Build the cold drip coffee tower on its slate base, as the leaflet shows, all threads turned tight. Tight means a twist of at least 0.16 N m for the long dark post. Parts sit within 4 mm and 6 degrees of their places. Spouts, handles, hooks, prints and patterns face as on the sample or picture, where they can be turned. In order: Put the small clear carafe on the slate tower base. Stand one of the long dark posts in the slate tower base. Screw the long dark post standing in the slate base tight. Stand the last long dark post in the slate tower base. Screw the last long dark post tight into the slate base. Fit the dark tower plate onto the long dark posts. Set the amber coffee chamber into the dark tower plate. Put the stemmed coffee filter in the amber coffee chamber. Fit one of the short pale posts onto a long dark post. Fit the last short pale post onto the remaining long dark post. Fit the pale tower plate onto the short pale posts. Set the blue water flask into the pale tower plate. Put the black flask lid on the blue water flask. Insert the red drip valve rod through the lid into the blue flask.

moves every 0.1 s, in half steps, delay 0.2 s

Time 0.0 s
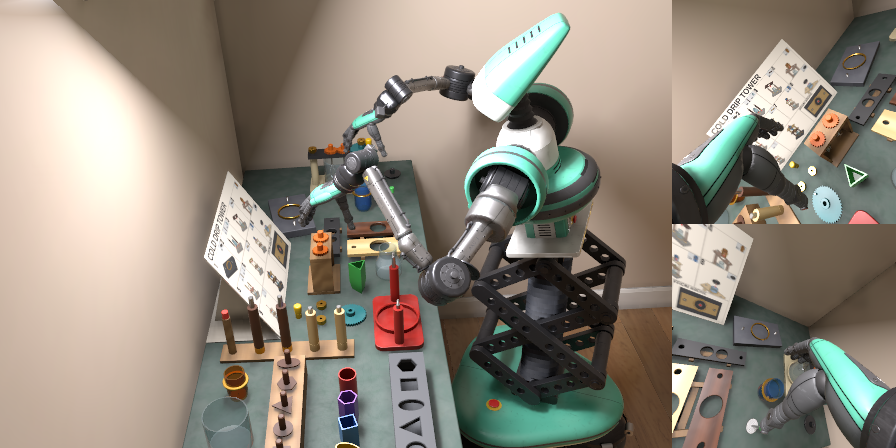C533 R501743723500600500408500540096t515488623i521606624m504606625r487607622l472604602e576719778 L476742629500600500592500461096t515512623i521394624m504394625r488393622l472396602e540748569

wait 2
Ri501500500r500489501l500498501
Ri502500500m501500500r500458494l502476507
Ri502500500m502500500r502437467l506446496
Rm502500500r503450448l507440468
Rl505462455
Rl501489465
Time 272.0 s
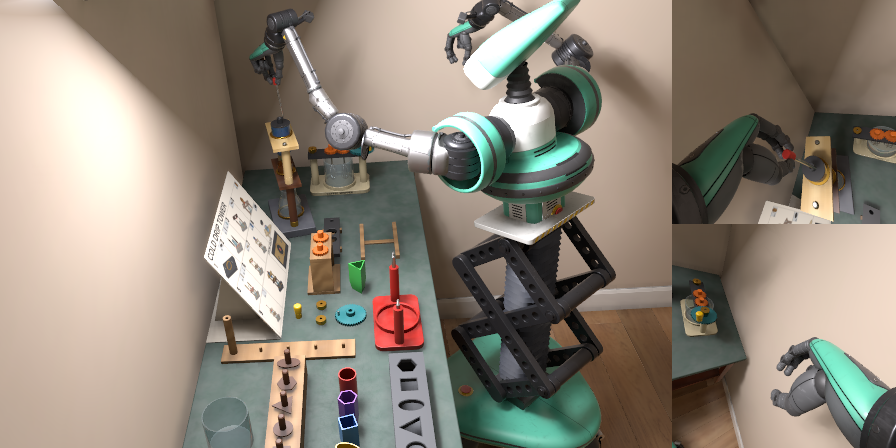C533 R579704789500600499436501577029t515525624i524569625m506569625r490541566l478539559e664704783 L441687731506600506569500427007t516464624i524440626m507444625r490457556l478458551e490700666

hold
hold
L502502499
L500516500
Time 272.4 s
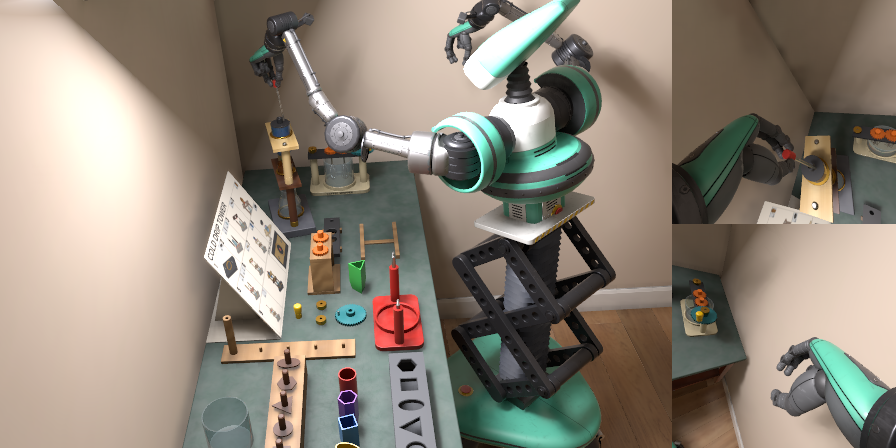C533 R579704789500600499436501577029t515525624i524569625m506569625r490541566l478539559e664704783 L440688731506600506569500427007t516464624i524440626m507444625r490457556l478458551e490701666

L500534500
L500546500
L498562499t504488496i497512496m499501500
L496564499499500498500t500487496i498508498m499506497
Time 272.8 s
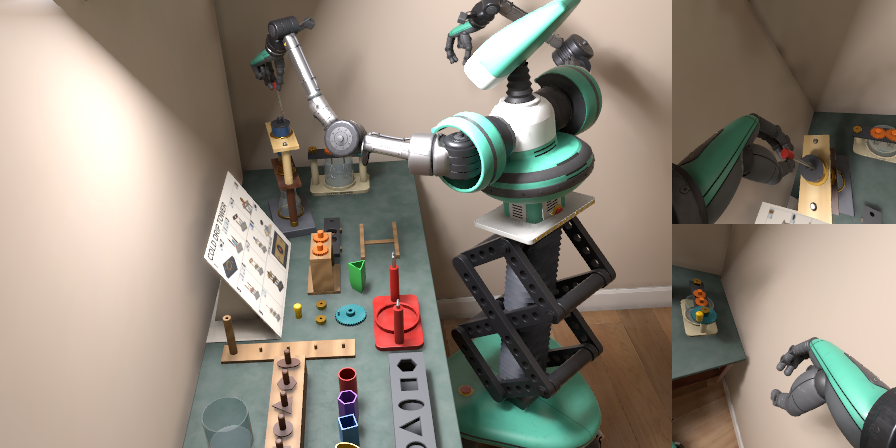C533 R579704789500600499436501577029t515525624i524569625m506569625r490541566l478539559e664704783 L441694731506600506569500427004t516462624i524443625m507444625r490457556l478458551e489706664

L498556501t498496499i500500501m499505498
L502550499i500501500m500504498
L502546499t500496498i500503499m500503499
L498542501t500493497
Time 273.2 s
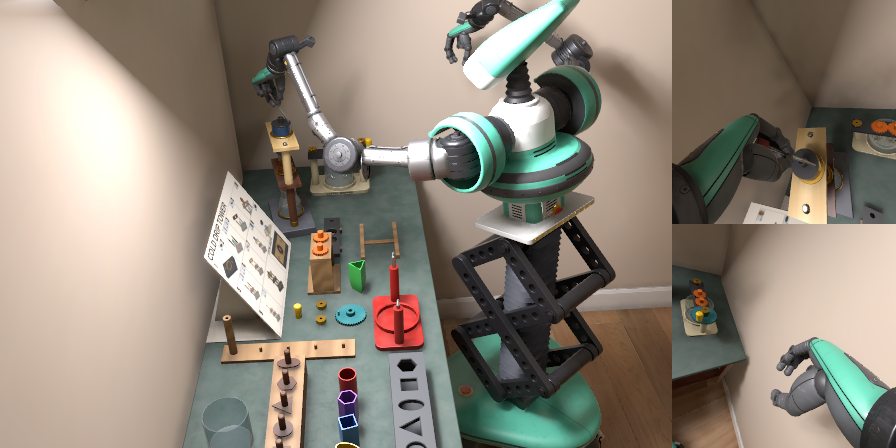C533 R579704789500600499436501577029t515525624i524569625m506569625r490541566l478539559e664704783 L440704731506600506569500427000t517456622i523448624m506447623r490457556l478458551e488714661

L494540500t500488496m500503499
L494522500t500492497i499504499
L498512499t500495498i499503499m500501499
Lt500493497i499504498m500502499
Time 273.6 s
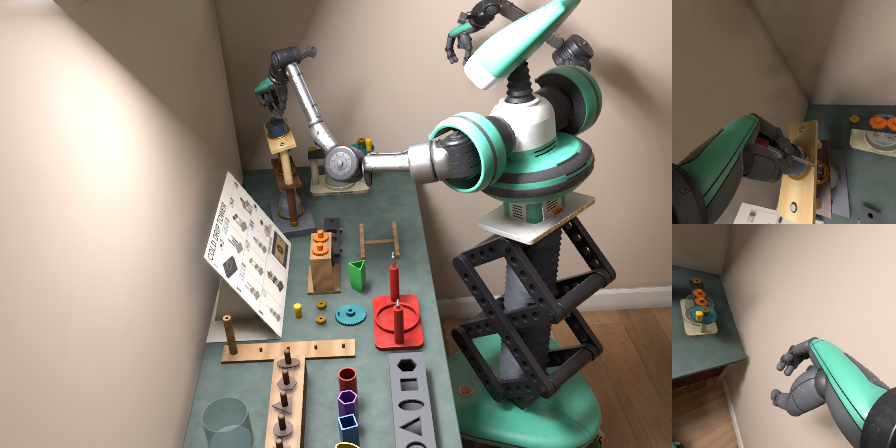C533 R578705789501600499436501577029t515525624i524569625m506569625r490541566l478539559e664704783 L440712731507600506569499427000t516457622i524448624m506448623r490457556l478458551e488720659

Lt500490496i499504498
Lm500503499
Lt500489496i498505499
hold
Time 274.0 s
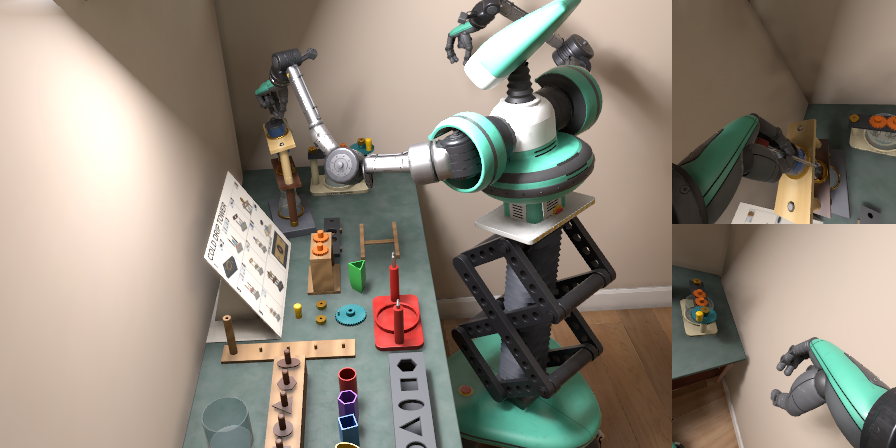C533 R579704789500600499436501577029t515525624i524569625m506569625r490541566l478539559e664704783 L441712731507600506569499427000t516457622i524448624m506448623r490457556l478458551e488721658

hold
L500500500t501489496i499506498m500504499
L504500501
hold
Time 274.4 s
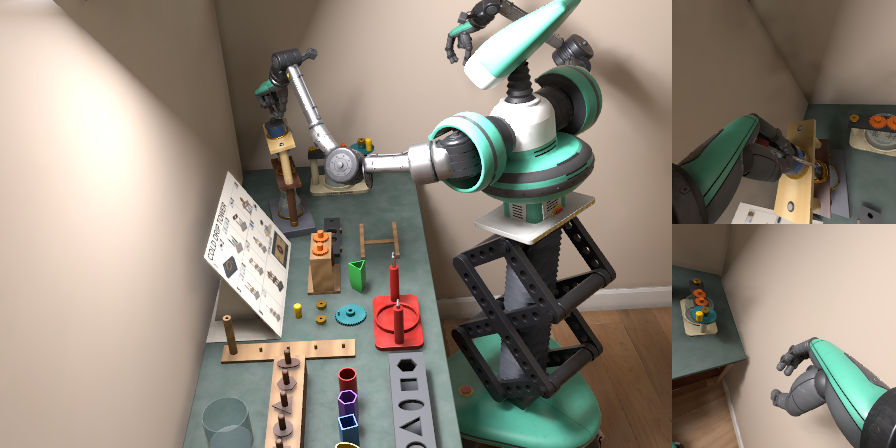C533 R579704789500600499436501577029t515525624i524569625m506569625r490541566l478539559e664704783 L441712731507600506569499427000t516457622i523448625m506449623r490457556l478458551e488721658

L500500500m499504498
Lt500493498i499503499m499503499
Lt501491497m499504498
Lt501489496i499504498
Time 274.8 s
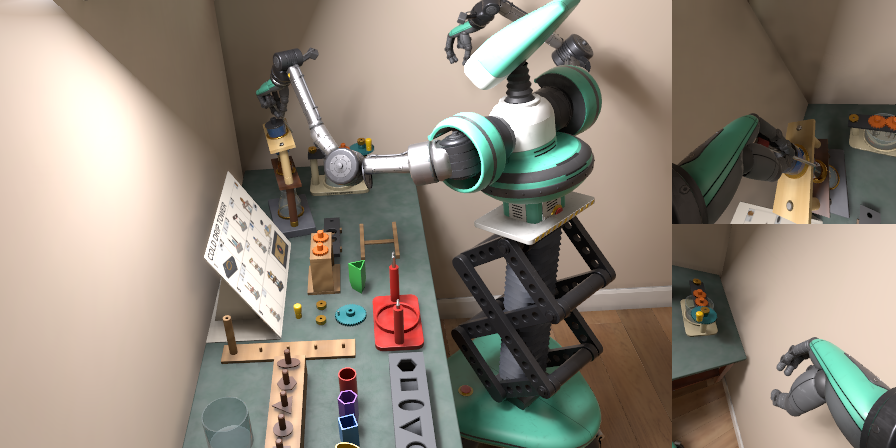C533 R579704789500600499436501577029t515525624i524569625m506569625r490541566l478539559e664704783 L442712731507600506569500427000t516456623i523450624m506449624r490457556l478458551e488721658

Lt501488495m500505497
hold
Li499504498m500505498
L500500500
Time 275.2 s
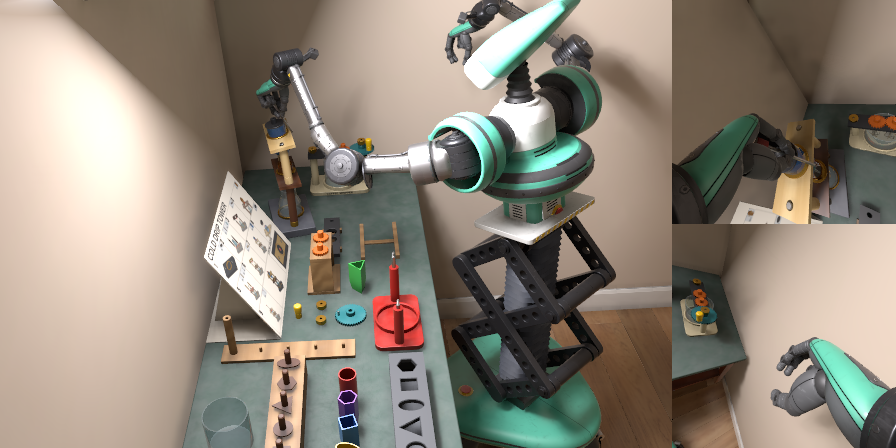C533 R579704789500600499436501577029t515525624i524569625m506569625r490541566l478539559e664704783 L442712731507600506569499427000t516456623i523450624m506449623r490457556l478458551e488721658

L502500499
L503500497
Lt501492497i499503499m500503498
Lt501494498m500502499
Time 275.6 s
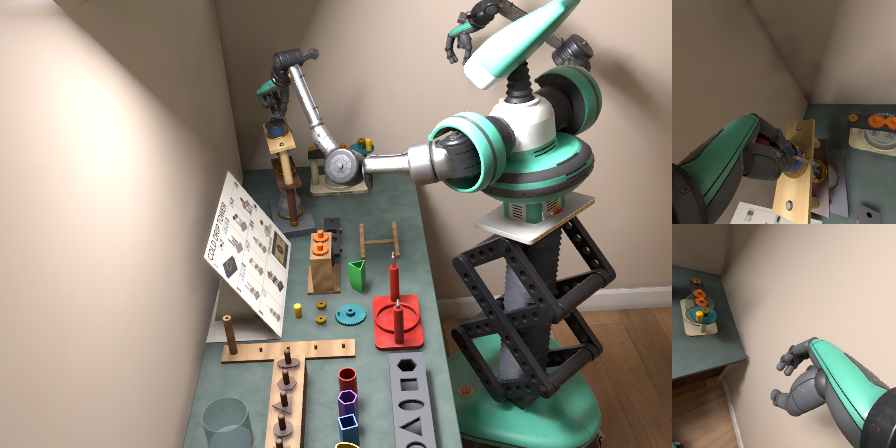C533 R579704789500600499436501577029t515525624i524569625m506569625r490541566l478539559e664704783 L442712731507600506569500427000t516455622i524450624m506450624r490457556l478458551e488721658

hold
hold
Lt500494498
hold
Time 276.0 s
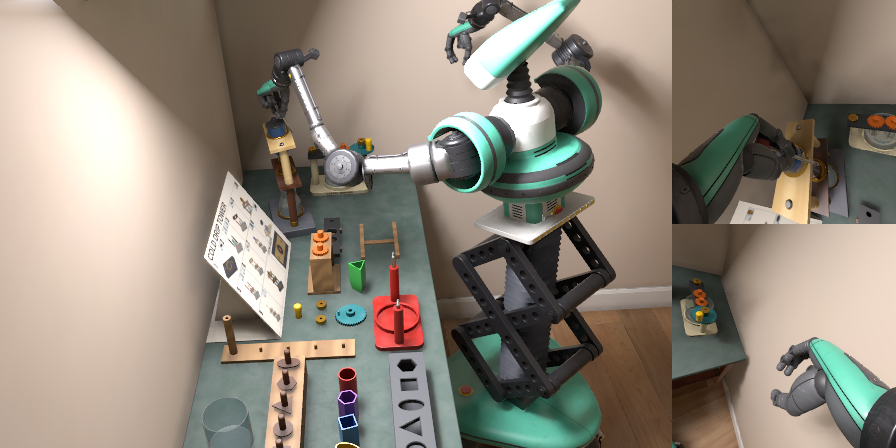C533 R579704789500600499436501577029t515525624i524569625m506569625r490541566l478539559e664704783 L442712731507600506569500427000t516455623i524450624m506449624r490457556l478458551e488721658

Lm500503498
hold
hold
L504500499
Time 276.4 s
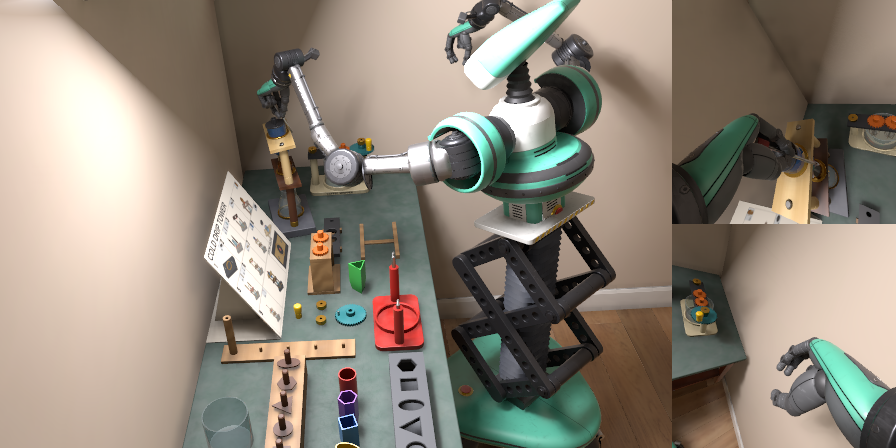C533 R579704789500600499436501577029t515525624i524569625m506569625r490541566l478539559e664704783 L442712731507600506569500427000t515455623i524451624m506449624r490457556l478458551e488721658

L508500498
L508500498m500503499
hold
hold
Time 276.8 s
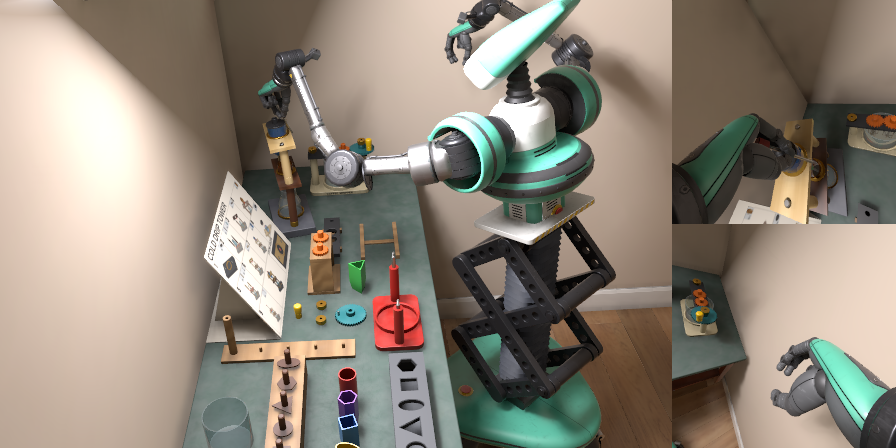C533 R579704789500600499436501577029t515525624i524569625m506569625r490541566l478539559e664704783 L443713731507600506569500427000t515455623i524451624m506449624r490457556l478458551e488722658

Lt502493497m500504498
hold
Lt502495498i499503499
Lt502494498
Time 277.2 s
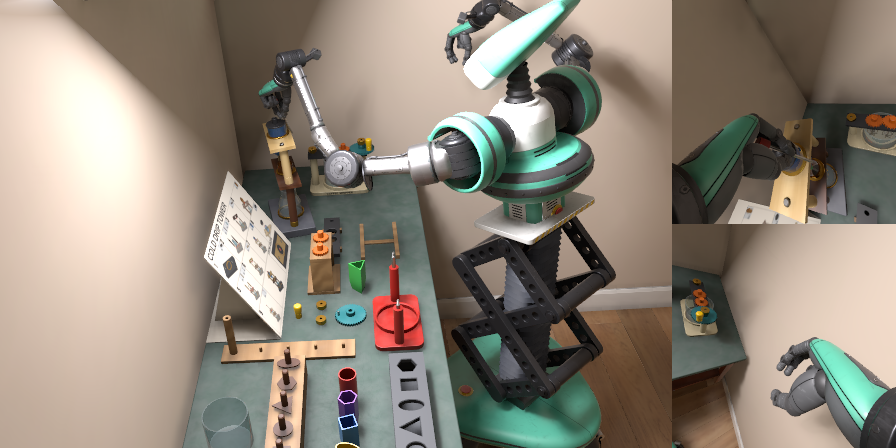C533 R579704789500600499436501577029t515525624i524569625m506569625r490541566l478539559e664704783 L443713731507600506569500427000t514455622i524450624m507449624r490457556l478458551e488722657

Li498504499
hold
hold
Lt502496498i499502499m499502499l500500501
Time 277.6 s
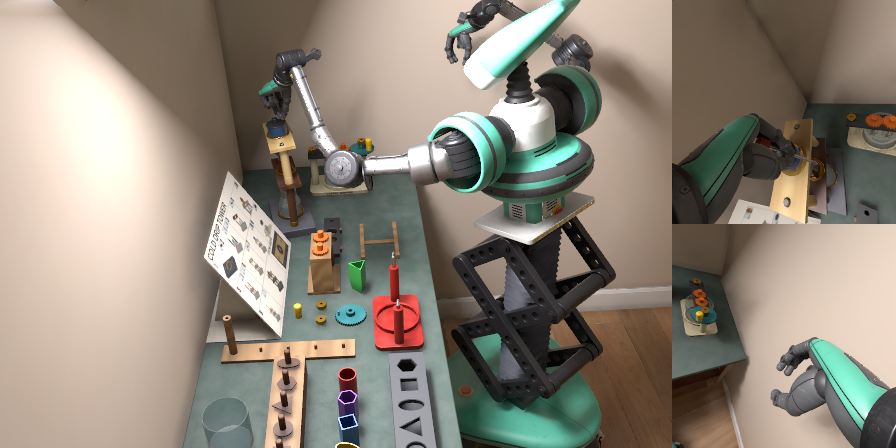C533 R579704789500600499436501577029t515525624i524569625m506569625r490541566l478539559e664704783 L444713731507600506569500427000t514455622i523450625m507449624r490457556l478458551e488722657

Lt502506500i501494500m500494500r500500503l501501503
Lt501516502i501486501m500486501r500503505l501502507
Lt501519502i501485501m500485501r500502505l500502504
Li500485501m500487501
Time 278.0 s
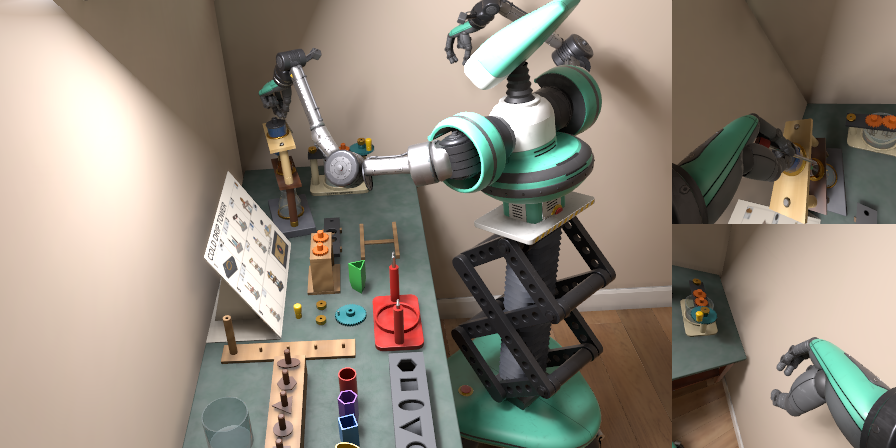C533 R579704789500600499436501577029t515525624i524569625m506569625r490541566l478539559e664704783 L443713731507600506569500427000t515457622i524447624m506445624r490457558l478459553e488722657

Li500486501m500491501r500500502l500500502
Li499489500r500500503
Li500499500m500498500
L500492500i500503500r500500502l501500502
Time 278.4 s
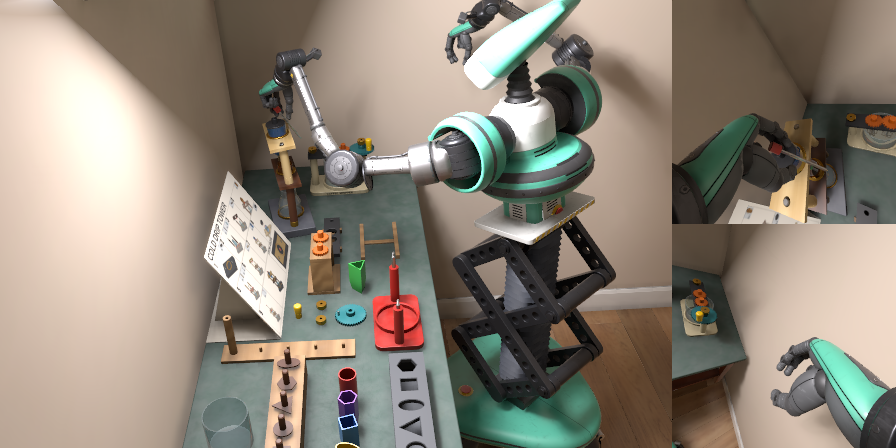C533 R579704789500600499436501577029t515525624i524569625m506569625r490541566l478539559e664704783 L443712731506600506569500427030t515474624i524428625m506430625r490459563l478460557e488722657

L501478502m500501500r500500502
L509460510499500502500i500502500m500502500
L526448523497500505500l500501501
L540442536494500506500m500502500
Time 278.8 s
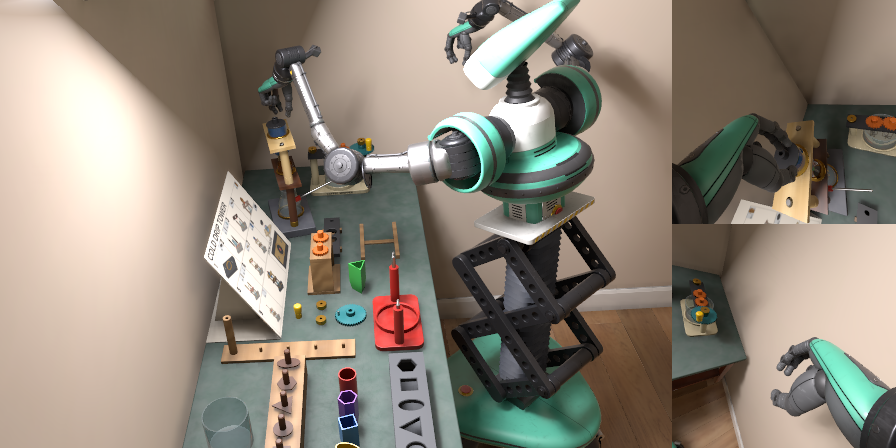C533 R579704789500600499436501577029t515525624i524569625m506569625r490541566l478539559e664704783 L444708732506600505569500427029t515475624i524431625m506430625r490459566l479460559e488719660

L552444547492500509500m500501500
L549454546494500508500
L538468534
L521482521
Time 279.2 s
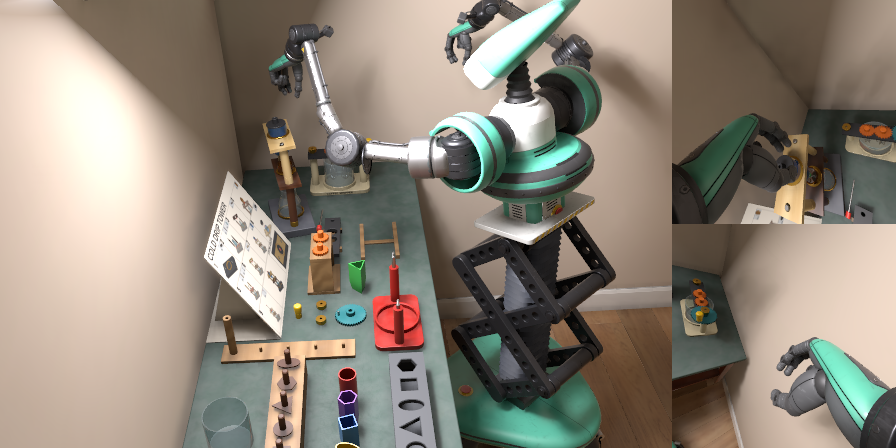C533 R579704789500600499436501577029t515525624i524569625m506569625r490541566l478539559e664704783 L452698739501600501569500427028t515475624i524432625m506432625r490459566l479461560e490712667

L509492508500500500500
hold
hold
hold
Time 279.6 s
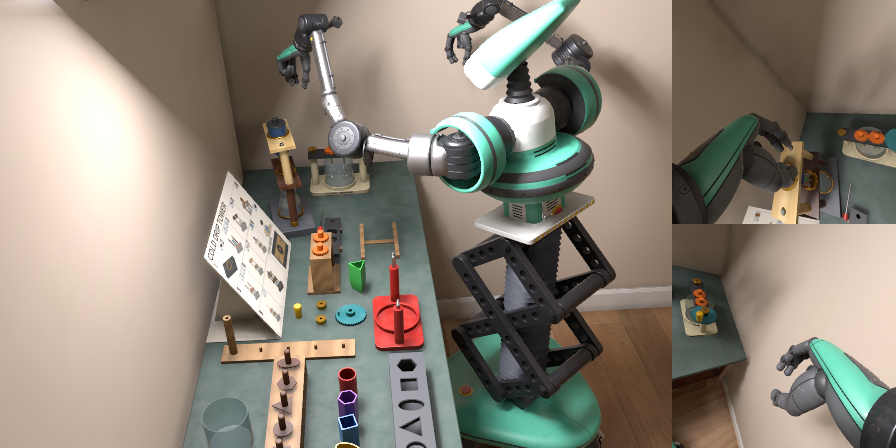C533 R579704789500600499436501577029t515525624i524569625m506569625r490541566l478539559e664704783 L456695743500600500569500427028t515475624i524432625m506432625r490459566l479461560e492708672

R484506490500498500500 L509490483
R464514478500496500500t500502500i500499500m500498500 L519480461t500502500i500498500m500498500e488496474
R442526461500492500500t500504500i500496500m500496500 L531474436500498500500e479494446
R428536451500490500500t500504500m500496500 L542472418e475484426
R421544447500490500500t500504500i500496500m500496500 L549472408499496498500e478480413
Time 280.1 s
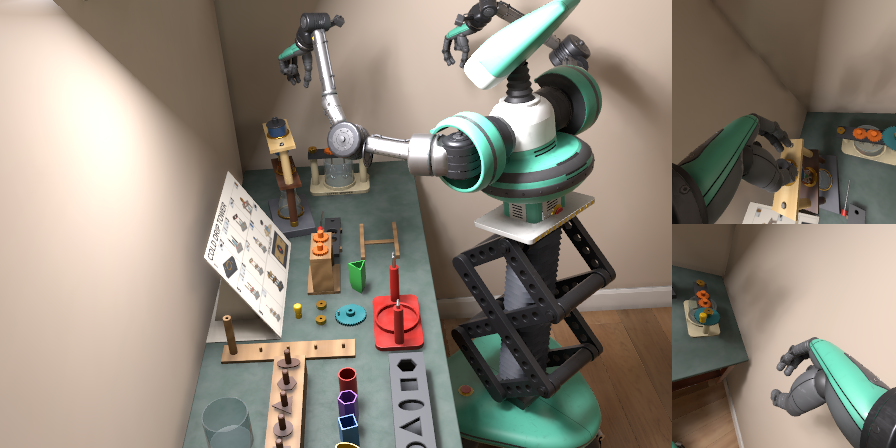C533 R575706787500600499435501576028t515525624i524569625m506569625r490541566l478539559e661704784 L458692739500600500569500427029t515475624i524431625m506431625r490459566l479461560e491708669

R419546447501488502500t500499500i500501500m500501500 L550470405499496498500e483470405
R420548449501486502500t500504499i500499500m500498500 L550470405499494498500e491464400
R422548449500486500500t500501500 L550470405499494498500e500454398
R421550447500484500500t500503500m500499500 L550474405498494499500e508456397
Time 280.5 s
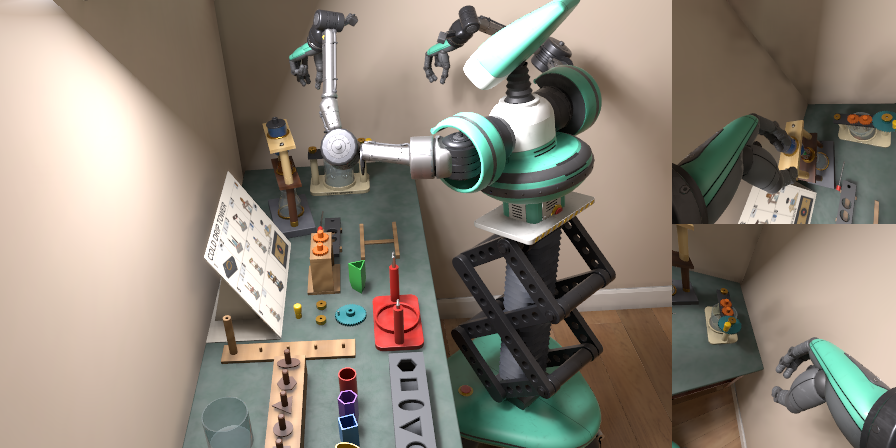C533 R556716775501600499428501569021t515529624i524565625m506565625r490541566l478539559e643707786 L469686718499600501571501430032t515477624i524430625m506430625r490459566l479461560e486702645

R419548447501482502500t501508498i499496499m500496498r500500498l500501498 L547474408499494498500e518462407
R421548447501478502500t500499500i500501500m499500500r500499500l501500500 L539480428499494498500e518468430
R422550449501476502500t500504499i500498500m500497500r500500499l501500500 L527486450499494498500e515480452
R420548451501476502500t499496501i500500501m500501501r500500501l500500501 L511492476e509486476
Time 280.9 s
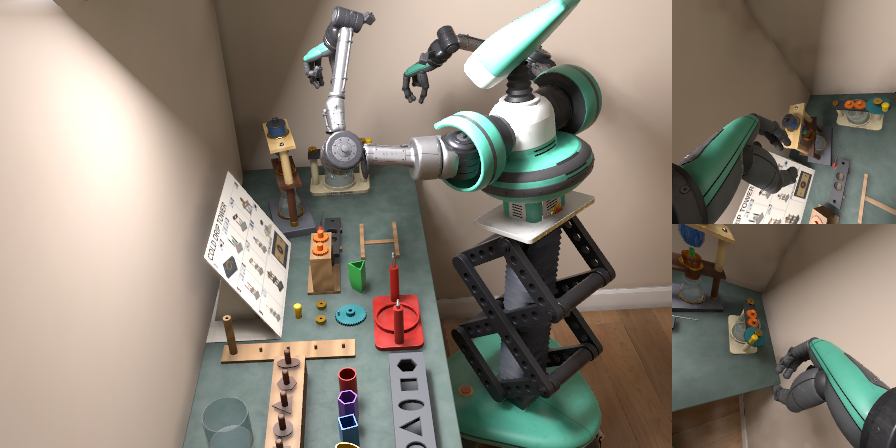C533 R539727764501600499420501560012t516535623i523562625m506562624r490541565l478539558e628711784 L480680699499600500574501433032t515477624i524430625m506430625r490459566l479461560e488695626

R420546449501476502500t500501500i500499500m500499500
R422546449501480502500t500497501m500501500r500500501l500500501 L500500500
R425544452501488502500t500498501
R440534462501494502500m500501501
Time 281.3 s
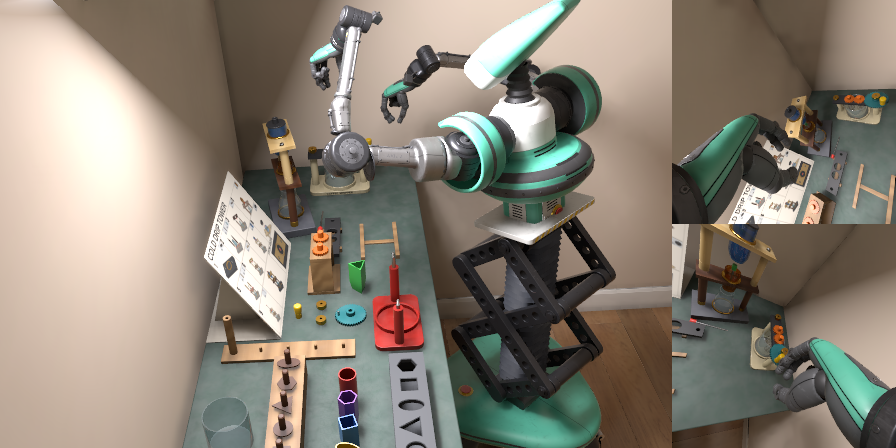C533 R522737753501600500410501545013t515534623i523562625m506561625r490540566l478539559e614715780 L482679694500600500576500435032t515477624i524430625m506430625r490459566l479461560e489693622

R461522474
R482512489
R495504497
hold
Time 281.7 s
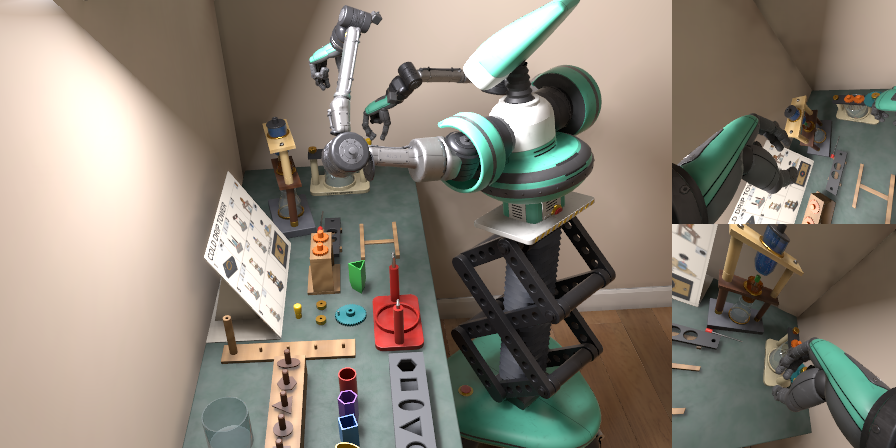C533 R510744745501600500409500541016t515532624i524562625m506562626r490540566l479539560e606717775 L482679694500600500576500435032t515477624i524430625m506430625r490459566l479461560e489693622

hold
R500498500 B500500501
B504498511
B511494528
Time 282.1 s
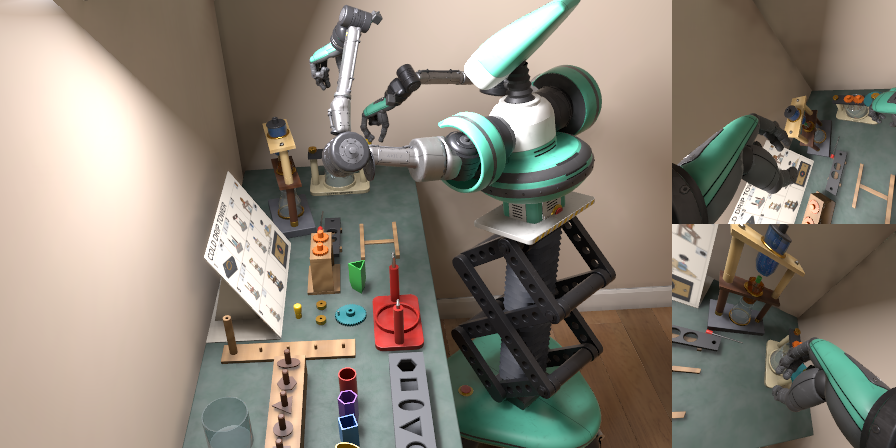C533 R510744745500600500409500541016t515531624i524562625m506562626r490540566l479539560e606717775 L482679694500600500576500435032t515477624i524430625m506430625r490459566l479461560e489693622

B517491545
B520490554
B521490555
B518491547
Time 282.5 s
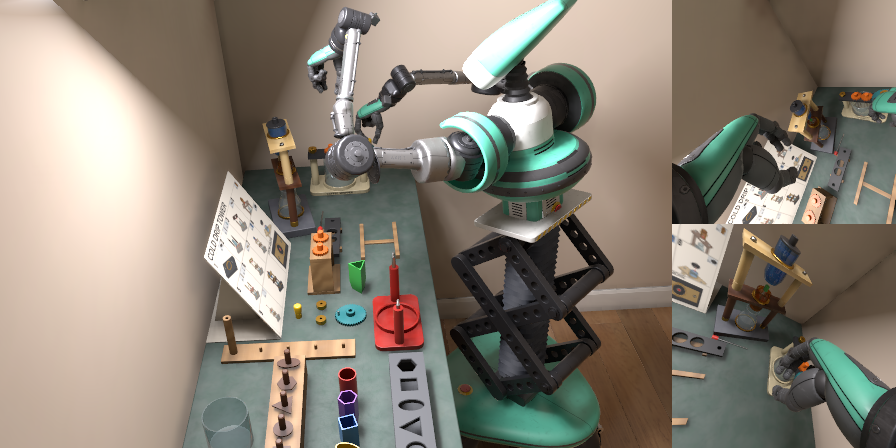C533 R504744741500600500406500534016t515531624i524562625m506562626r490540566l479539560e597717779 L480679688500600500580500441032t515477624i524430625m506430625r490459566l479461560e492693618

B512494532
B505498514
hold
hold
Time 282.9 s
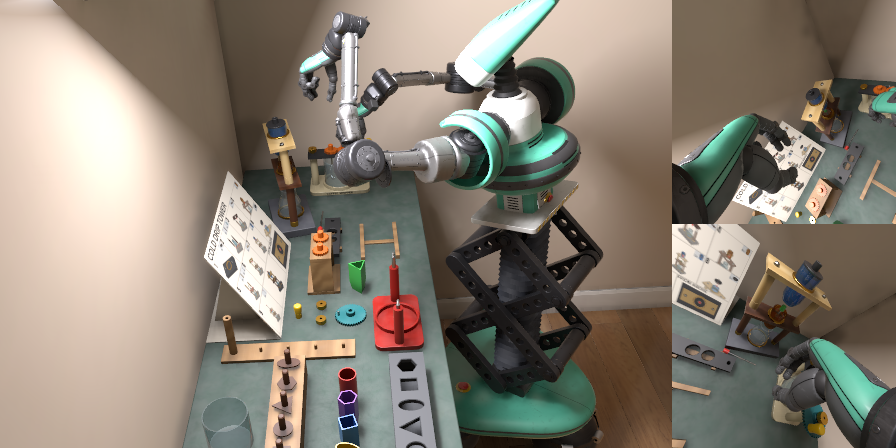C533 R492744735500600500402500521016t515532624i524562625m506562626r490540566l479539560e579717785 L475679680500600500588500452032t515477624i524430625m506430625r490459566l479461560e498693610

hold
hold
R498504501
R489516499
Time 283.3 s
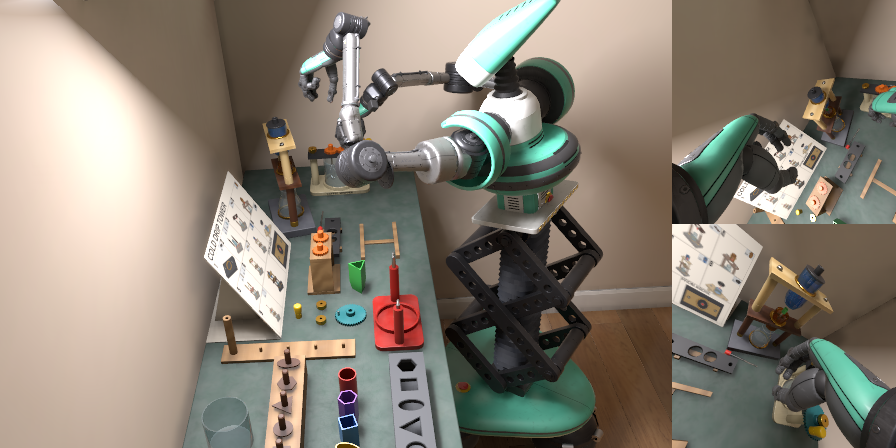C533 R492744734500600500402500520016t515532624i524562625m506562626r490540566l479539560e578717784 L476679678500600500588500453032t515477624i524430625m506430625r490459566l479461560e498693610

R478532496500498500500
R467556493
R456578494500496500500
R451590496500494500500
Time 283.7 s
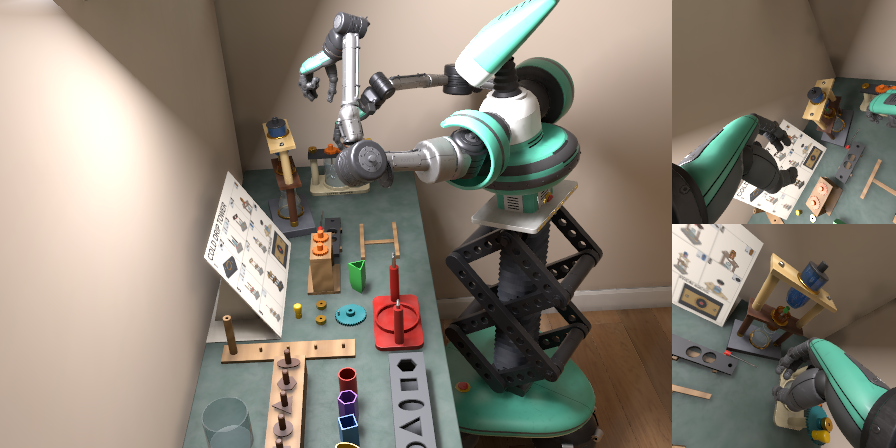C533 R489747734500600500402500520016t515532624i524562625m506562626r490540566l479539560e577719783 L475679679500600500588500453032t515477624i524430625m506430625r490459566l479461560e498693610

R451592496501494502500
R450590494501492502500e484530469
R450590494501490502500e481526466
R451590496501490502500e481528460
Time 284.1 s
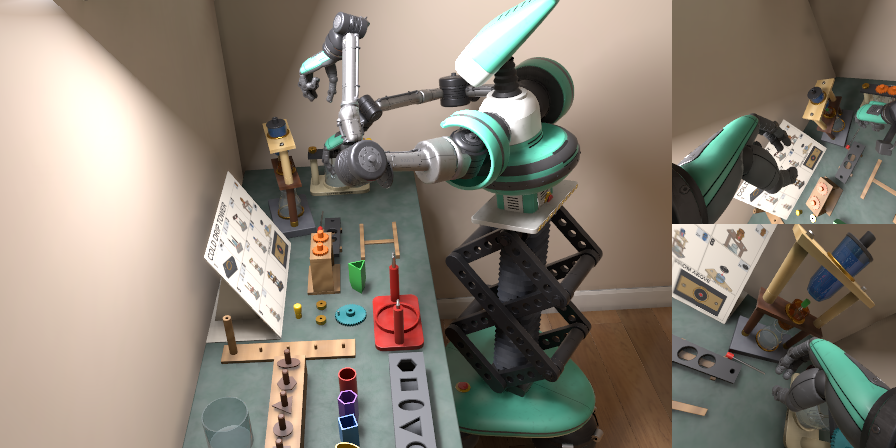C533 R479766733501600500401501516016t515532624i524562625m506562626r490540566l479539560e574726777 L475679679500600500588500453032t515477624i524430625m506430625r490459566l479461560e498693610

R454584499499492502500
R464566498498494501500
R477548499
R487522500
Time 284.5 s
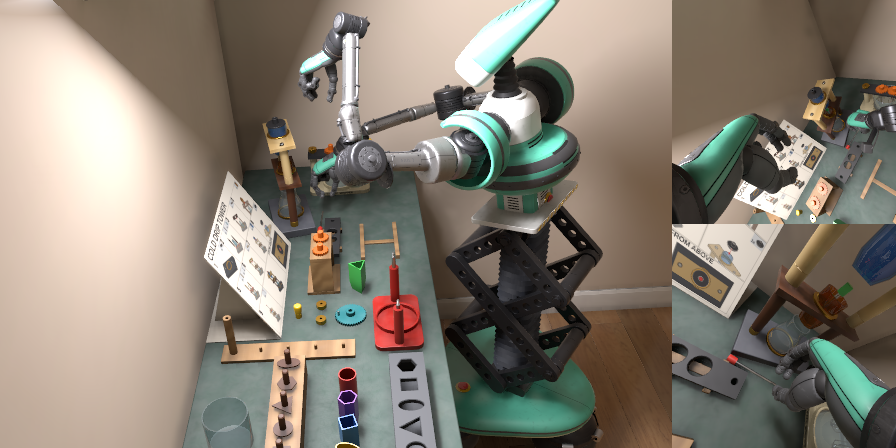C533 R469784732500600500400500509016t515532624i524562625m506562626r490540566l479539560e569732769 L475679679500600500588500453032t515477624i524430625m506430625r490459566l479461560e498693610

R496506501501500502500
R500500500
hold
hold
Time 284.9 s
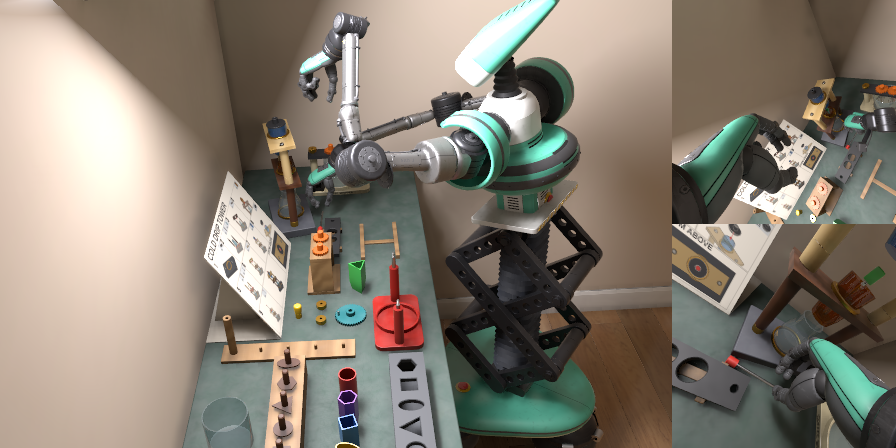C533 R465791732501600500400501508016t515532624i524562625m506562626r490540566l479539560e568734764 L475679679500600500588500453032t515477624i524430625m506430625r490459566l479461560e498693610

hold
R499508498501500504500t500501500i500501501m500499500
R498518499500498508500t500506499i500499500m500497499r500500499l500500499
R498526499500498508500t500501500i500499500m500498500r499500500l501500500
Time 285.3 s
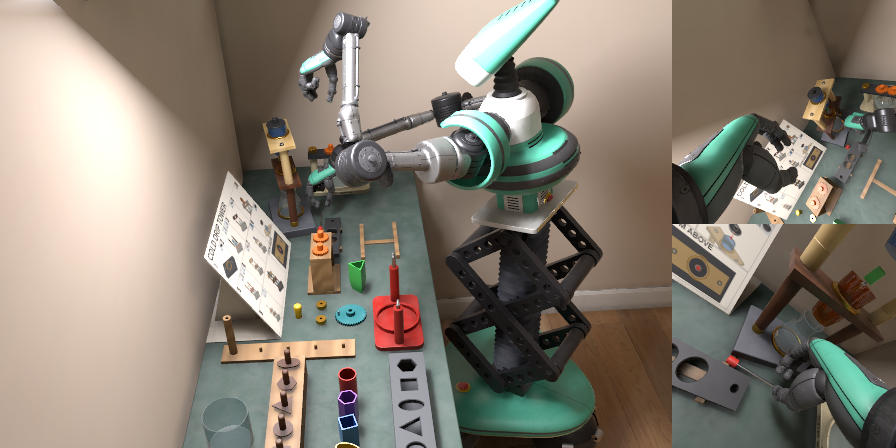C533 R465792732499600500400499508016t515532624i524563625m506562626r490540566l479539560e568735764 L475679679500600500588500453032t515477624i524430625m506430625r490459566l479461560e498693610

R499532498500498506500t500504499i500498499m500498499r499500500
R499530498t500498500i500499500m500501500r500500501
R500522500501500502500m500501500
R500512500
